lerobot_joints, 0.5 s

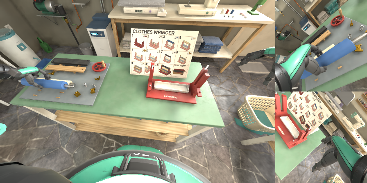R joints 65 94 -58 103 102 -56 -14, 465 -436 253, 0 1 -100, 93 36 0, 96, tips 15 -12 123, 21 106 124, 4 106 125, -13 107 122, -28 104 102. L joints 67 99 -84 88 108 -33 -21, 421 587 117, 0 0 -100, -100 2 0, 42, tips 15 -19 125, 23 -75 125, 6 -75 125, -10 -41 57, -22 -41 52. Torso joints 282. Base. Head 6 50. Camera 113 9 546, 57 7 -82, 11 -99 -1
{"right_j1.pos": 65.4, "right_j2.pos": 94.4, "right_j3.pos": -58.0, "right_j4.pos": 103.0, "right_j5.pos": 102.0, "right_j6.pos": -55.9, "right_j7.pos": -14.2, "right_grip.pos": 100, "right_thumb_x.pos": 15.0, "right_thumb_y.pos": -12.1, "right_thumb_z.pos": 123.1, "right_index_x.pos": 21.1, "right_index_y.pos": 105.7, "right_index_z.pos": 124.2, "right_middle_x.pos": 4.0, "right_middle_y.pos": 106.3, "right_middle_z.pos": 125.3, "right_ring_x.pos": -12.5, "right_ring_y.pos": 106.7, "right_ring_z.pos": 121.6, "right_little_x.pos": -28.1, "right_little_y.pos": 104.4, "right_little_z.pos": 102.2, "left_j1.pos": 67.0, "left_j2.pos": 98.7, "left_j3.pos": -84.2, "left_j4.pos": 88.2, "left_j5.pos": 108.3, "left_j6.pos": -32.9, "left_j7.pos": -21.3, "left_grip.pos": 43, "left_thumb_x.pos": 15.4, "left_thumb_y.pos": -18.7, "left_thumb_z.pos": 124.5, "left_index_x.pos": 23.3, "left_index_y.pos": -75.2, "left_index_z.pos": 125.1, "left_middle_x.pos": 5.6, "left_middle_y.pos": -75.2, "left_middle_z.pos": 125.2, "left_ring_x.pos": -9.6, "left_ring_y.pos": -41.2, "left_ring_z.pos": 57.0, "left_little_x.pos": -21.6, "left_little_y.pos": -41.4, "left_little_z.pos": 51.8, "t1.pos": 282.0, "forward.pos": 0.0, "left.pos": 0.0, "turn_left.pos": 0.0, "pan.pos": 6.1, "tilt.pos": 49.9}

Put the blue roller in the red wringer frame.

{"right_j1.pos": 65.4, "right_j2.pos": 94.5, "right_j3.pos": -58.0, "right_j4.pos": 103.0, "right_j5.pos": 102.1, "right_j6.pos": -55.8, "right_j7.pos": -14.4, "right_grip.pos": 100, "right_thumb_x.pos": 14.9, "right_thumb_y.pos": -12.0, "right_thumb_z.pos": 123.1, "right_index_x.pos": 21.1, "right_index_y.pos": 105.6, "right_index_z.pos": 124.3, "right_middle_x.pos": 3.9, "right_middle_y.pos": 106.3, "right_middle_z.pos": 125.3, "right_ring_x.pos": -12.6, "right_ring_y.pos": 106.7, "right_ring_z.pos": 121.6, "right_little_x.pos": -28.2, "right_little_y.pos": 104.3, "right_little_z.pos": 102.2, "left_j1.pos": 71.9, "left_j2.pos": 99.8, "left_j3.pos": -78.3, "left_j4.pos": 112.4, "left_j5.pos": 78.9, "left_j6.pos": -42.7, "left_j7.pos": 17.3, "left_grip.pos": 28, "left_thumb_x.pos": 18.5, "left_thumb_y.pos": -54.7, "left_thumb_z.pos": 112.3, "left_index_x.pos": 21.6, "left_index_y.pos": -55.0, "left_index_z.pos": 120.0, "left_middle_x.pos": 5.2, "left_middle_y.pos": -56.4, "left_middle_z.pos": 119.1, "left_ring_x.pos": -10.1, "left_ring_y.pos": -43.6, "left_ring_z.pos": 55.6, "left_little_x.pos": -21.7, "left_little_y.pos": -41.6, "left_little_z.pos": 50.6, "t1.pos": 281.5, "forward.pos": 0.1, "left.pos": 0.1, "turn_left.pos": 0.0, "pan.pos": 6.1, "tilt.pos": 49.9}
